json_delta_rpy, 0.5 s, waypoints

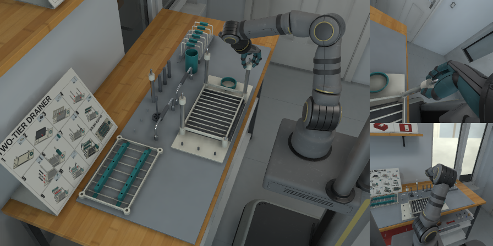R 351 -224 200, 1 0 -100, -68 -73 0, 21, tips 14 22 105, 20 56 105, 5 55 106. Base. Camera 157 947 1141, 25 -63 -74, -93 -37 0

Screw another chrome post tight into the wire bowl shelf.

{"arm": {"position": {"x": -0.8, "y": -0.1, "z": 0.2}, "rotation": {"roll": 0.3, "pitch": 0.3, "yaw": 30.1}, "grip": 0.40, "thumb": {"thumb_x": -0.4, "thumb_y": -4.9, "thumb_z": 0.1}, "index": {"index_x": 0.0, "index_y": 4.8, "index_z": 0.0}, "middle": {"middle_x": 0.0, "middle_y": 6.2, "middle_z": 0.1}}, "base": {"forward": 0.0, "left": -0.1, "turn_left": 0.0}}
